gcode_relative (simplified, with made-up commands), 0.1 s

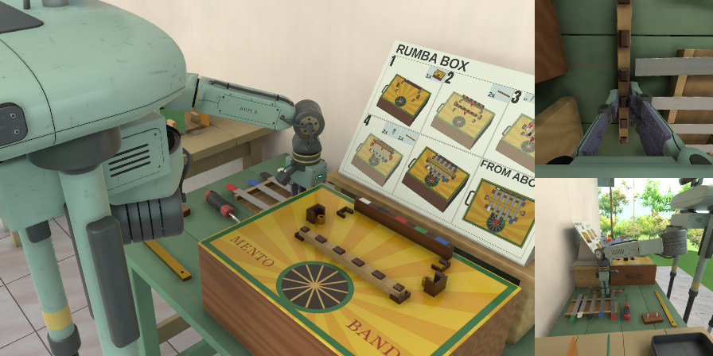R 691 119 22, 0 0 -100, 0 100 0, 15. Base. Camera -74 -634 737, 57 66 -50, 76 -65 0

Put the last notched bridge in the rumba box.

G91 G1 X0.1 Y-0.3 Z5.6 A0.0 B0.0 C0.0 S0.1
